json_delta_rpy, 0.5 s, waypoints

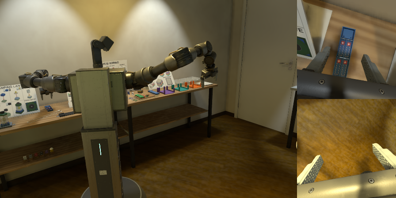R 104 -778 296, 41 -14 -90, 36 -88 30, 110. L 610 630 117, 43 27 -86, 53 -85 -1, 70. Base. Camera -1342 -271 623, 96 -4 -28, -5 -100 -4

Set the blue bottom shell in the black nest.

{"right": {"position": {"x": 0.0, "y": -0.1, "z": 0.1}}, "left": {"position": {"x": 14.4, "y": 8.1, "z": -99.3}, "rotation": {"roll": -0.6, "pitch": -0.3, "yaw": 0.0}}}
